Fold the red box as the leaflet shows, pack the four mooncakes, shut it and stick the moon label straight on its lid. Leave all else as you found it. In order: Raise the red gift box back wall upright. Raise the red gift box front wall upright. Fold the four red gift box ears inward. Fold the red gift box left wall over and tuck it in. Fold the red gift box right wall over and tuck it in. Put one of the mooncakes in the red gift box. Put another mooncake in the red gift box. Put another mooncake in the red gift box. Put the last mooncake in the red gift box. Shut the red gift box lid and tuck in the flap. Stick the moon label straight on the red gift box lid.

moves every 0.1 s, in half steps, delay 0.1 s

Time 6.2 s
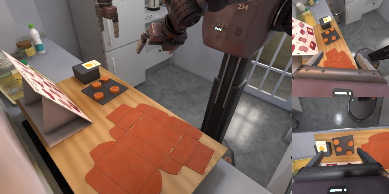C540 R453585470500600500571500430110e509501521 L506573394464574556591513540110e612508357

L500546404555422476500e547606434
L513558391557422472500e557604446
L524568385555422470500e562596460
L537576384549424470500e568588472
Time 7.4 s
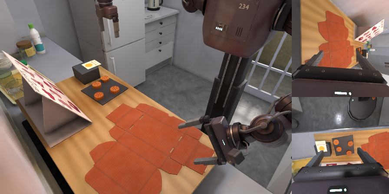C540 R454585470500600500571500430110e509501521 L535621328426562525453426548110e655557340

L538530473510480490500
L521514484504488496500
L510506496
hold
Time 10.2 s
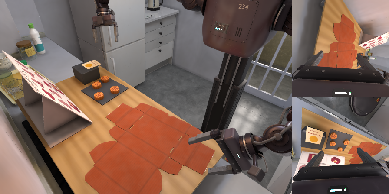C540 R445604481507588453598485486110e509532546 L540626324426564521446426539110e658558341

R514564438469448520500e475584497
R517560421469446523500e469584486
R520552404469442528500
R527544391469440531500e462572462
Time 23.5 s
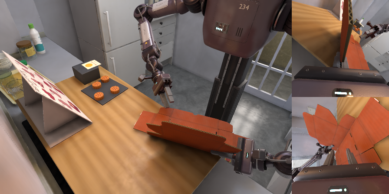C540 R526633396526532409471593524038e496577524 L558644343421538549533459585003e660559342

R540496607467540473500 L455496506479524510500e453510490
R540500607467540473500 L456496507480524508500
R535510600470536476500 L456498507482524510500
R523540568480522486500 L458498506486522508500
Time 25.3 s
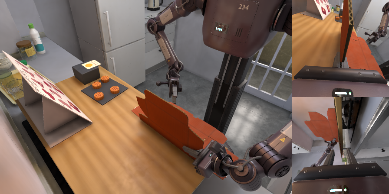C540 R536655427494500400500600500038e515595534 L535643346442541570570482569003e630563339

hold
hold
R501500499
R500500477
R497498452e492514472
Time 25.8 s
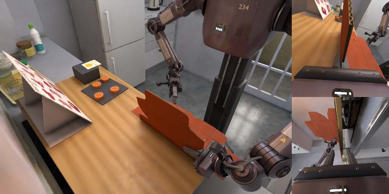C540 R536656426494500400500600500038e515596533 L535643345442541570570482569003e630563339

R496498439500498500500
R497500438
R497500441
R496498448
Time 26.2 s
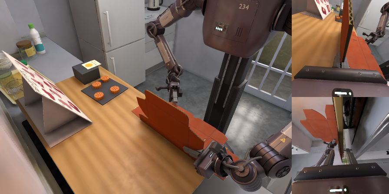C540 R535655412494500400500600500038e514601526 L535644345442541570570482569003e630563340

R499498470 L501498501
R500498492
R501500501
hold
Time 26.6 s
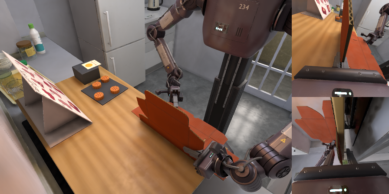C540 R534655406494500400500600500038e514602524 L535643345442541570570482569003e630563340

hold
hold
R501498501500500500462
hold
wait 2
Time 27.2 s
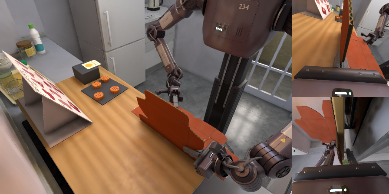C540 R534655406494500400500600500025e514602524 L535643345442541570570482569003e630563340

hold
hold
R500500503508500492500
R499496501524500476500
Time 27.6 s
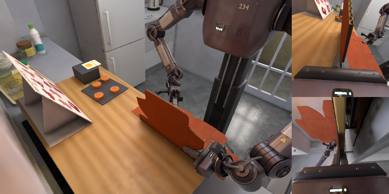C540 R534655406494499400500600499002e514602524 L535643345442541570570482569003e630563340

R497490500537500463500
R496488499545500455500
R494488497549500451500
R494488494551498452500
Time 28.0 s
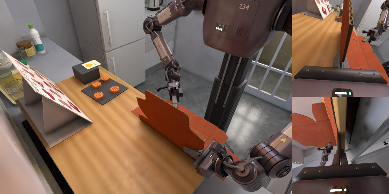C540 R533652406499529404529592528002e505589529 L535644345441542569570482570003e630563340

R493490493551498452500 L503498503500500500500
R490490493551496452500 L503498503500498500500
R487492490551494452500 L503498503500498500500
R482494487552494453500e463490435 L504498501500496500500
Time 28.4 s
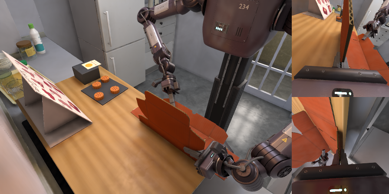C540 R531649404518559422555560558002e498580525 L536644345440541568568482571003e632563339

R477498486554492455500e463500412 L504498501500494500500
R475500483555492456500 L506498500500492500500
R475504483557492458500 L507498501499492499500
R473506482558490459500 L507498501499490499500
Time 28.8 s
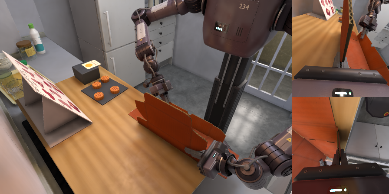C540 R526648400547573450563512577002e491580504 L537644344435541564563483576003e636563339

R476506482554490463500e490490352 L506498500499492499500
R483508483548492469500e499470354 L504498499500494497500
R486510486544492473500e513458352 L506498500500494497500
R490508490534494480500e523462370 L504498501499496499500
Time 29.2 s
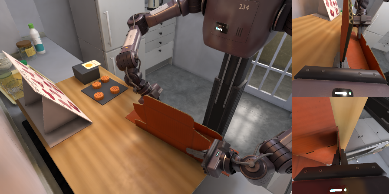C540 R521648396571568482554465577002e490575474 L538644344430541559557482580003e640562339

R494506494521496490500e524472408 L501498501497498500500
R496506499517498494500e527480425
R497508503517498494500 L501498504
R499508501514496494500 L501498504499500499500
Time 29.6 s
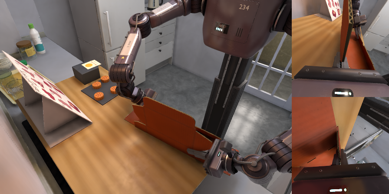C540 R520649394578562493548448571002e494571461 L538644344429541557556482581003e641562339

R500510500514496494500e558484408
R500508500511498497500e551488429 L501498501499500499500
R503508503500498506500e508502489
R504506507489496511500e473510541
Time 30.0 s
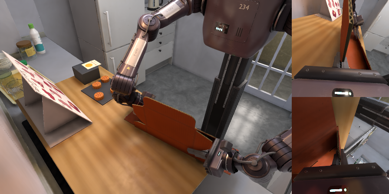C540 R519649394582557500543438565002e503569446 L538643344429541557555482581003e641562339

R503504511484498513500
R501504510483498514500
R503504508483498514500 L499500504
R504504507483498514500
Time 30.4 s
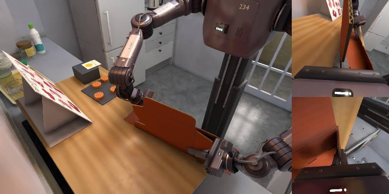C540 R519649394578563495547448571002e494571459 L538643344429541557555482582003e641562339

R504506507480498514500
R506506511466498523500
R508506514451500533500
R508508517443500537500
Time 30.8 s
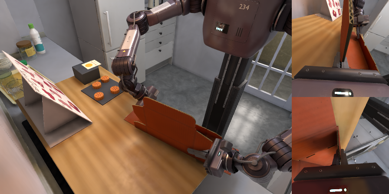C540 R520648396567571480553473581002e488574484 L538643344429541557555482582003e641562339

R508510517443500537500
R507512513449500534500
R506510511456500530500
R504510507475500517500
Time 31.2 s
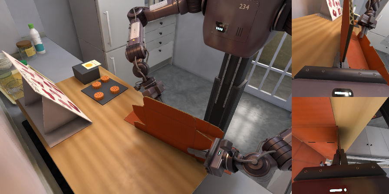C540 R522647399547572449554522581002e489575508 L538643344429542556555482582003e641562339

R501508501492500506500
R500508500
hold
R500508500500500500523
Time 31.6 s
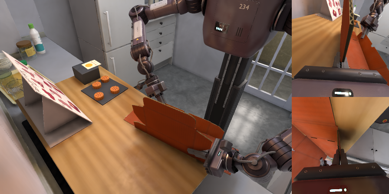C540 R522648399543571444553531579002e490575510 L538643344429541557555482582003e641562339

hold
hold
hold
hold
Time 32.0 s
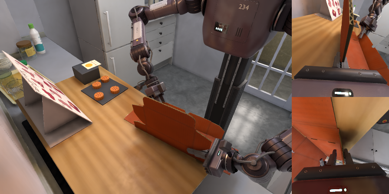C540 R522649399543571444553531579025e490575510 L538644344429541557555482581003e641562339

hold
R501498504
R483500517507502504500
R459502533517504508500
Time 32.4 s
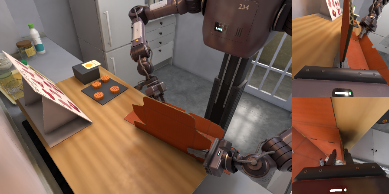C540 R521649401542573445553530580025e490574510 L538643344429541557555482581003e641562339

R446502540524506510500
R445500533525506508500
R453488501520504503500
R465478467513500499500
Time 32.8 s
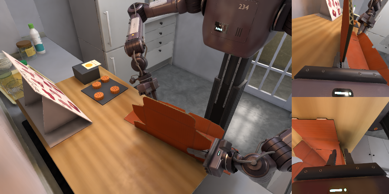C540 R509648406536583457555519582025e488571508 L538643344429541557555482582003e641562339

R484476448511498494500
R506478441513500493500
R530484445513500493500e497498415
R548492455511500492500e501498425
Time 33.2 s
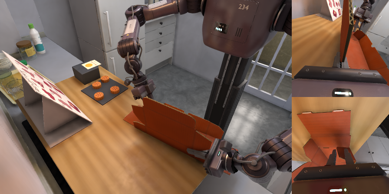C540 R508644395540584464555510583025e486571495 L538644343429541557555482582003e642562339

R559504472511500492500e507508439
R565514489513500493500
R561522504510500493500
R551528514508502494500
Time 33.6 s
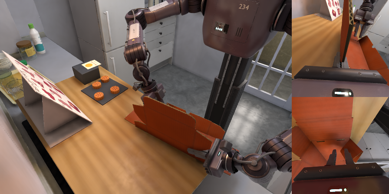C540 R521646389545585472555498584025e487572483 L538643344429541558555482581003e641561339

R530520513
R510508507501500499500
hold
hold
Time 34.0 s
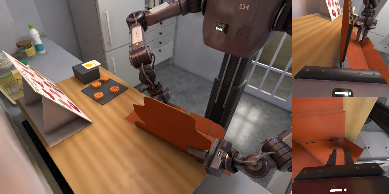C540 R526649391547585475555494583025e489575481 L538643344429541558556482581003e641561339

hold
hold
R484482499494500503475
R469462497492500506500
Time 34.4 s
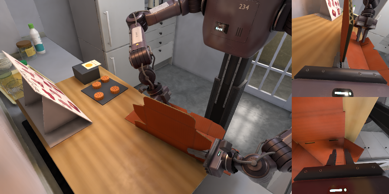C540 R525648390546585473555496583025e488574482 L538644344429541558555482581003e641562339

R463456506492500506500
R460460514492500503500
R443466506486500489500
R425472490482500473500
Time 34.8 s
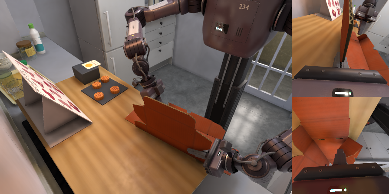C540 R515640391547582467555502583000e486571488 L538643344429541557555482581003e641561339

R408482479483500469500
R401490472486498472500e503476435
R404498469490498482500e506460407
R404500469496502493500e516456391
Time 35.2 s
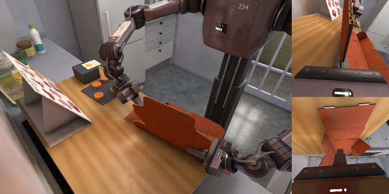C540 R493638385562567460555500584000e487566477 L538644344429541558555482581003e641562339

R417508465e534466378
R439516448e555492371
R463522435e571528381
R503532441500500503500e565546415
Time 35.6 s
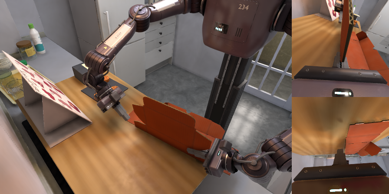C540 R479641376563566459555500583000e493562458 L538643344429541557555482581003e641561339

R541542459e547544453
R551538500501504501500e503518506
R548520542504502504500e456490558
R542500559503500511500e439490598
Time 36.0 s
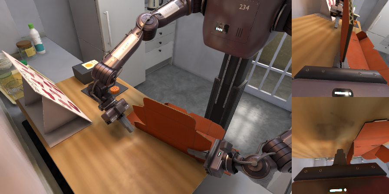C540 R487649371561568460555500583000e496567454 L538644343429541557555482581003e641561339

R541490555497500517500e449510610
R542488545494500523500e467524609
R551490528489500528500e483534599
R559492511480502534500e494540591
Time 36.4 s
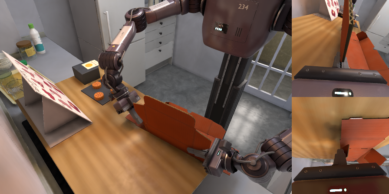C540 R494647380550575457555510583000e488569474 L538644344430541558556481581003e641562339

R564494487470502535500e503536568
R562496466465502533500
R547500448465500527500
R530504439469500520500
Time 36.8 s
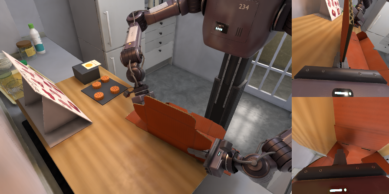C540 R508646374528572437549546574000e489578491 L539643344429541558556482581003e641561339

R514504458480500511500
R504502484
hold
hold
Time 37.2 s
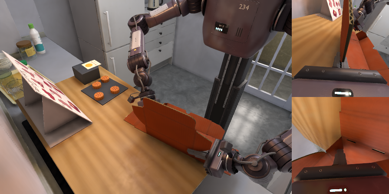C540 R509647368525568431546554570000e490581490 L538644343429541557555482582003e641562339

R500492520504500496540
R497484534511500492540
R489472537518500487540
R486466531523498489540
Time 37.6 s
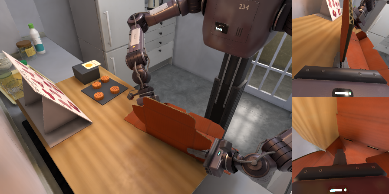C540 R509645373528571435549548573005e489579492 L538643344429541557555482582003e641562339

R492474528517488514532 L501500501497500500500
R501484524507476541500 L501500501496500501500
R506492523503468557500 L503498503
R506492523501466561500 L503498503496500501500
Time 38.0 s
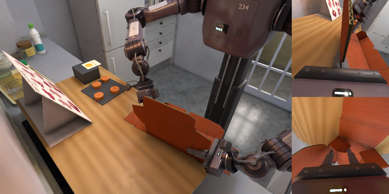C540 R507640378521581445531547582044e487573490 L538644344429541557555483582003e641562339

R507492521499466561500 L503498503496500501500
R506492523497466562500 L503498503496500501500
R504490521499468564500
R506488520500468562500e496480484 L501500504496500501500
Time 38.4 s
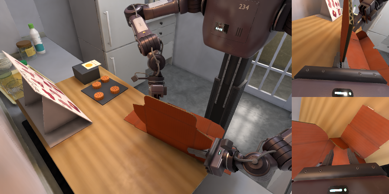C540 R508638382495584447484552584044e486568489 L538643344428541556555485582003e642561339

R507488518499466561500
R506486517499466561500 L501498504496500501500
R507486518500468562500
R508486517499468561500 L501498504496502501500
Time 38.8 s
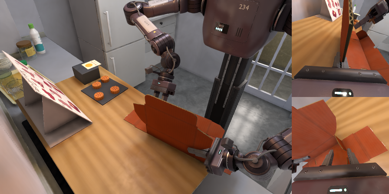C540 R510636386470576442442534574044e485565488 L539643344427542555555487582003e643561339

R508486514497470557500e494466492
R508486514497472554500e494442475 L500500503496500501500
R508508511499478541500e499446456 L501500504493500504500
R506542508500488523500 L506498506487500507500
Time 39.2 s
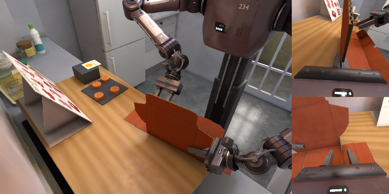C540 R512634389455558432418503557044e484555482 L539644345427542554556490582003e643561339

R501562507 L504498507487500507500e513502501
R500568506499498501500 L503498506489500506500
R496556499500498500500 L501500504492500506500
R490530490503500497500
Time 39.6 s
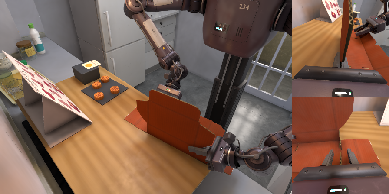C540 R512647389454556431417500555044e487552469 L539643345425542551556498583003e646561339

R484512482508500494500 L501498504497500500500
R477504472513500490500
R475504469516502487500
R473508470516504490500
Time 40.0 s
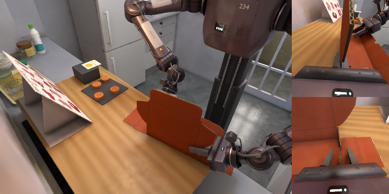C540 R509649385459564435416500554044e486558474 L540643344424542549554501584003e647560339

R479512479511504494500
R489510492504502499500
hold
hold
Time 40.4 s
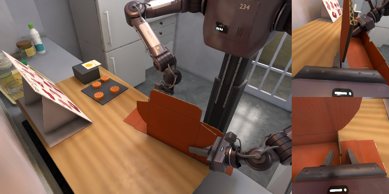C540 R506650381461571441416500555044e486563476 L540644345424542550555500584003e646560339

R499502504499502501460
R500502506499500501460
R501500504497500503460
R499500504
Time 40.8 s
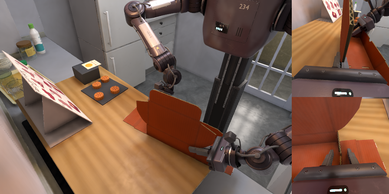C540 R506650381461571441416500555044e486563477 L540643345424542550555500584003e646560339

R500500503499500501460 L500498506
hold
hold
hold
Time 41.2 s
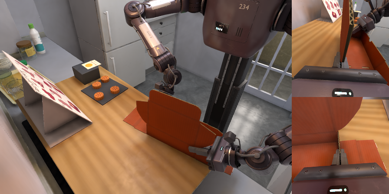C540 R506650381461570440416500555003e486563476 L539643345424542550555500584003e646560339

hold
hold
R497500503500502500500
hold
hold
L500498506500502500524
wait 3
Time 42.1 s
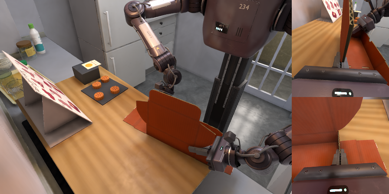C540 R506650381461570440416500555002e486563477 L539643345424542550555500584003e646560339

hold
hold
L504500499
L521506484496500493500
